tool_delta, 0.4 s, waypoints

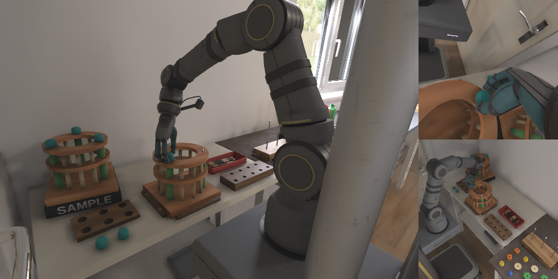R -106 270 602, 7 98 20, -35 22 -91, 30, tips 13 18 105, 20 61 106, 5 61 105. Base. Camera 442, 1 34 94, 100 -3 0

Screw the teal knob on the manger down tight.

R500500500499476388499t500499500i500501500m500499500 B500500500
